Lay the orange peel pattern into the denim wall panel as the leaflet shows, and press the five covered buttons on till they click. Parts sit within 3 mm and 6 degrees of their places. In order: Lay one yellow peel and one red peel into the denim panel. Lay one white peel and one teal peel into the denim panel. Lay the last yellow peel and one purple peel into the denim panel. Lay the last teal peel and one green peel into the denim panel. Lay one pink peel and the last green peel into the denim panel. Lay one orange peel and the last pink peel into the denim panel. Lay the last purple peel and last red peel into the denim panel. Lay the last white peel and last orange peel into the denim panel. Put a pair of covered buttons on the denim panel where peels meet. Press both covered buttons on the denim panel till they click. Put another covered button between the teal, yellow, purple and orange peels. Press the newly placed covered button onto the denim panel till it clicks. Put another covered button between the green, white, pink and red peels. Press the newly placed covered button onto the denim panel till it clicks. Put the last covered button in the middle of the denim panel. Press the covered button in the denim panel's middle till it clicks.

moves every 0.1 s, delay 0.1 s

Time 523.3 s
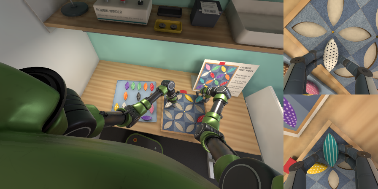C562 R629709350508600506560500420033t500475645i512524646m488524646e584642264 L559709337508600505560500420033t500525645i512476646m488476647e480646291

R499503499 L499503499
R497500498 L497501498
R496499497 L496500497
Rt500512497
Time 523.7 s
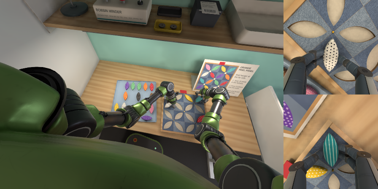C562 R629711350508599507560500420033t500475645i512524646m488524646e583642264 L559711337509599506560500420033t500525645i512476646m488476646e479647290

hold
hold
R499500500t500509498i500492498m500492498 L499500499t500492498i500507498m500508498
Rt500503499i500497499m500497499 Lt500497499i500503499m500503499
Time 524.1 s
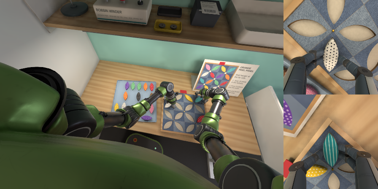C562 R629712349508599506560500420033t500474645i512524646m488524646e583642263 L558712337509599506560500420033t500525645i512476646m488476646e479647290

R499499499t500499500i500501500m500501500 Lt500501500i500499500m500499500
R499497499t500498500i500502500m500502500 L499498500t500502500i500498500m500498500
R499490499499500501500t500497500i500503500m500503500 L499491500499500502500t500503500i500497500m500497500
R497483502498500503500t500497500i500503500m500503500 L499483500498499503500t500503500i500496500m500496500
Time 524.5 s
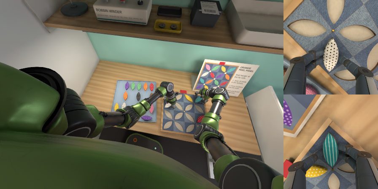C562 R629712349508599506560500420036t500472645i512526646m488526646e583642264 L558712337509599506560500420036t500527645i512474646m488474646e479647290

R489476512497499504500i500503500m500503500 L499476502496496504500m500496500
R477473524496497505500m500503500 L498474505496493505500
R466476536496496504500t500499500i500502500 L498476509496490504500t500501500
R461480543497495503500 L497481510497489504500i500499500
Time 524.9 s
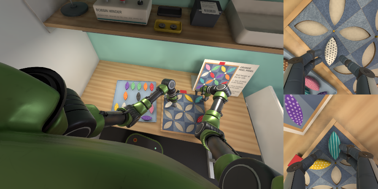C562 R625705353504600503561500421042t500470645i512529646m488529646e583640267 L558705338504600503563500422043t500530645i512471646m488470647e480646292

R466487536498496502500t500499500 L497488508498491502500
R475491525499497502500 L498492505499494501500
R487495511
R494497504 Lt500501500
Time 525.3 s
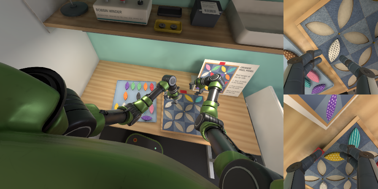C562 R614700365501600500565500424044t500469645i512530646m488530646e583634277 L558700340500600500571500430044t500531645i512470646m488470647e482645293

L499499499500499500500
L499499499
hold
B500500501
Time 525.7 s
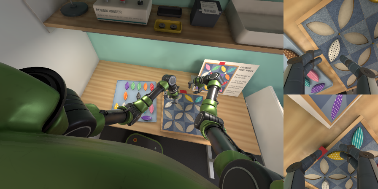C562 R612699367500600500566500424044t500469645i512530646m488530646e583634278 L557699341500600500572500431044t500531645i512470646m488470647e481645294

R499499499 B499501506
B497503516
B495505527
B493506538
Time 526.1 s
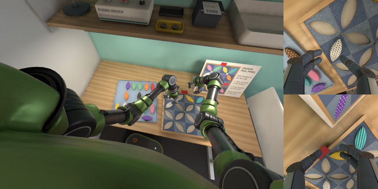C562 R612699367499600500566501424044t500469645i512530646m488530646e582634278 L557699341500600500572500431045t500531645i512470646m488470647e481645293

B492508548
B490509557
B488510565
B487511571
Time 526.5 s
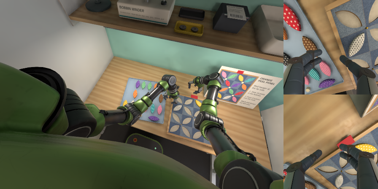C562 R612699367500600500566500424044t500469645i512530646m488530646e582634278 L557699341500600500572500431045t500531645i512470646m488470647e481645293

B486512575
B486512578
B486512580
B486512579
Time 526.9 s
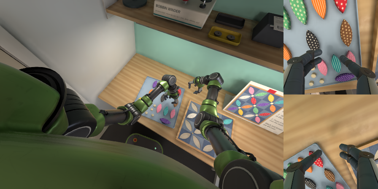C562 R613699367500600500566500424044t500469645i512530646m488530646e583634278 L557699340500600500572499431045t500531645i512470646m488470647e481645293

B486512576
B487512571
B488511566
B489509559
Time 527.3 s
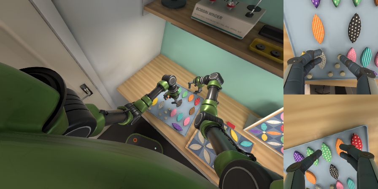C562 R613699367500600500566500424044t500469645i512530646m488530646e583634278 L558699340500600499572499431045t500531645i512470646m488470647e482645293

B491508550
B493506540
B495505529
B497503518
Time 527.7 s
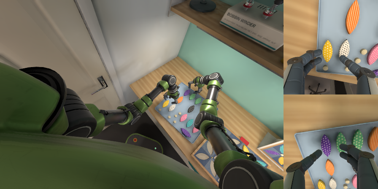C562 R613699367500600500566500424044t500469645i512530646m488530646e583634278 L558699341501600499572499431045t500531645i512470646m488470647e482645294

hold
hold
hold
hold
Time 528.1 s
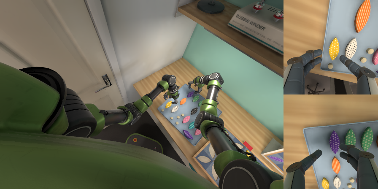C562 R613699367500600500566500424044t500469645i512530646m488530646e583633278 L558699341500600500572499431045t500531645i512470646m488470647e482645293

hold
hold
R501511495500501500500 L501511494500501500500
R504524491 L505523490
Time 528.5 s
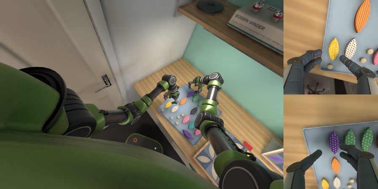C562 R613699367500600500566500424044t500469645i512530646m488530646e583634278 L557699341500600500572500431045t500531645i512470646m488470647e481645293

R505534490500501499500 L505531490
R504533493500501499500 L503531493501501500500
R501526497 L500526497
R499518499 L499519498
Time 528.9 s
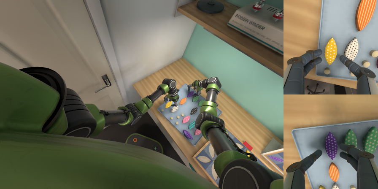C562 R614709364500600500565500424044t500469645i512530646m488530646e583633278 L559709338500600500571500430045t500531645i512470646m488470647e482645293

R498510499 L500511499
R498505499 L500505498
L501502497
L500502497
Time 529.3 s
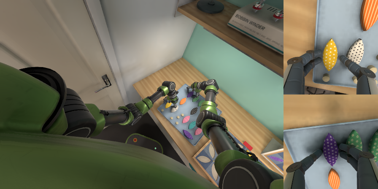C562 R614715364500600500564500423044t500469645i512530646m488530646e585632279 L560714338500600500571500430045t500531645i512470646m488470647e483644293

L500501498
Lt500500501
hold
hold
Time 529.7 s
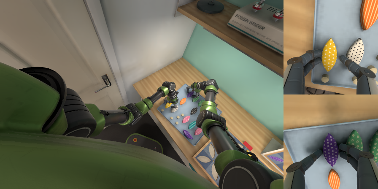C562 R614715364500600500564500423044t500469645i512530646m488530646e585632279 L560715337500600500571500430045t500532645i512470646m488470647e483644293

R499499499
Ri500501500
Rt500504500i500496500m500496500 Lt500494500i500505500m500505500
hold
Rt500504500i500496500m500496500 Lt500494500m500505500
Rt500504500i500496500m500496500 Lt500498499i500501500m500501500
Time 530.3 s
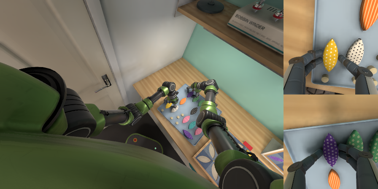C562 R614715364500600500564500423038t500472645i512527646m488527646e585632279 L560715337500600500571500430036t500527646i512473646m488473647e483644293

Rt500511497i500492498m500492498 Lt500492498i500506499m500506499
Rt500520493i500485496m500485496 Lt500485495i500511497m500511497
R499497499t500523491i500482494m500483494 L499497499t500484494i500512496m500513496
R499488499t500519493i500484495m500484495 L499489499t500485495i500513497
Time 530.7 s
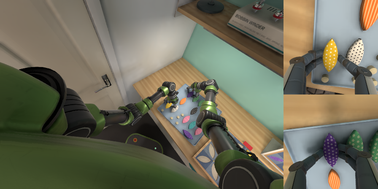C562 R614715364500600500564500423033t500476644i512525646m488525646e585632279 L560715337500600500571500430033t500524645i512474646m488474647e483644293

R498478498500501500500t500518494 L499479498500497500500t500487496i500512497m500512497
R493469493500506500500t500517495m500485496 L499470493500486500500
R487466487500513500500t500516495i500485496 L500467488500472500500i500511497m500511497
R482470481500519500500 L500471482500458500500t500488496
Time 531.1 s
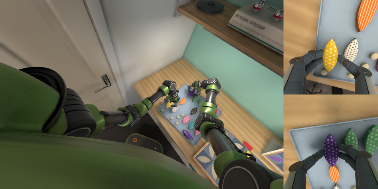C562 R613707363500600500561500421032t500476644i512525646m488525646e583635276 L560707336500600500577500437033t500524645i512474646m488474646e481645291

R479476478500523500500t500515495i500486496m500486496 L500477480500450499500t500488497
R478485476500524500500 L500485478500446499500
R479491478500523500500t500515496m500487497 L500491479500448499500
R483496483500518500500 L501496483500459499500
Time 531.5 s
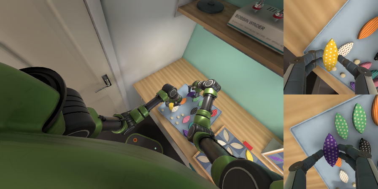C562 R607700356500600500538500407032t500475644i512525646m488525646e574644264 L560700329500600500600500492033t500524645i512474646m488474646e474650282

R489499489500512500500 L501498489500473499500
R495500495500506500500 L500499494
R498500498t500514496i500487497 L499499498500495500500t500489497i500510498m500510498
R499499499i500488497m500488497 L499499499
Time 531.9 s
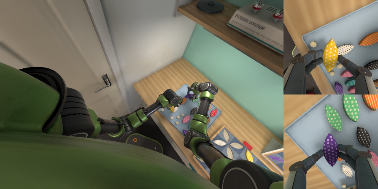C562 R603699353500600500524500403033t500475645i512525646m488525646e570648258 L561699326500600500597500523033t500524645i512474646m488474646e470652277

Rt500513496
Rm500489497
Rt500512497i500489497 Lt500490498i500509498m500509498 B499499499
B496495495
Lt500491498 B489487488
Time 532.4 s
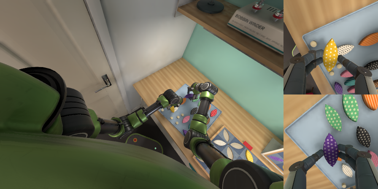C562 R603699352500600500524500403033t500475645i512525646m488525646e570648257 L561699326500600500597500524033t500525645i512474647m488475647e470652276

Li500508498m500508498 B482478480
Rm500490497 Lt500492498i500507498m500507498 B474470472
B468463465
Lt500493498 B463458459
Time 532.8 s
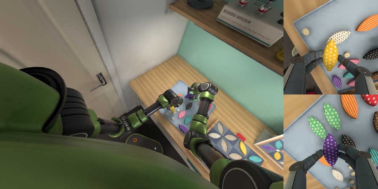C562 R604699351501600500524500403033t500475645i512525646m488525646e571648255 L561699324501600500597499523033t500525646i512474647m488475647e471652274

Li500506498m500506498 B459454455
L499500500 B456451453
B455450452
Lt500491497i500507498m500507498 B456451452
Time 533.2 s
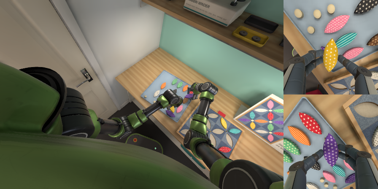C562 R603699352500600500524500403033t500475645i512525646m488525646e569648257 L561699325500600500597500523033t500525646i512475646m488475646e470652276

Lt500490497i500508498m500508498 B458453453
Lt500489497i500509498m500509498 B461456457
Lt500489497 B466461462
Li500510498m500510498 B472468468
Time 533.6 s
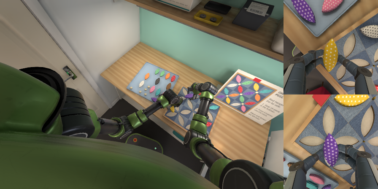C562 R603699353500600500524500403033t500475645i512525646m488525646e569648258 L560699326500600500597500523033t500525645i512475646m488475646e469652277

B478475475
B485483484
B493491492
hold
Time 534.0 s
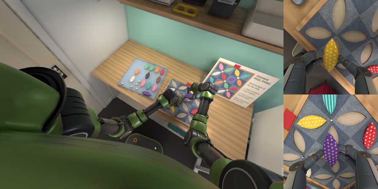C562 R603699354500600500524500403033t500475645i512525646m488525646e569648259 L560699327500600500597500523033t500525645i512475646m488475646e469652278

Lt500490498i500508498m500508498
hold
Lt500491498
Li500507498m500507498
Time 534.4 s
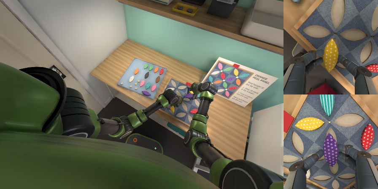C562 R603699352500600500524500403033t500475645i512525646m488525646e570648257 L561699326500600500597500524033t500525646i512475646m488475646e470652276

hold
Lt500492497
Lt500492498
hold
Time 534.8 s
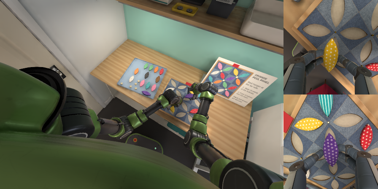C562 R603699353500600500524500403033t500475645i512525646m488525646e569648258 L561699326500600500597500523033t500525646i512475646m488475646e470652277

Lt500491498
Lt500490497i500508498m500508498
hold
R502506499501500496500 L503506499504500501500
